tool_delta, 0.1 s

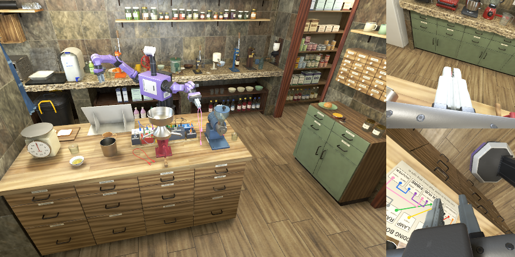R -872 743 2040, 6 100 -2, 39 0 92, 27. L 54 725 1480, 34 39 -85, -93 0 -37, 3. Base. Camera 1128, 1 53 85, 100 -1 0

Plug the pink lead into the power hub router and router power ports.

R500500500 L500500500500500500497 B500500500
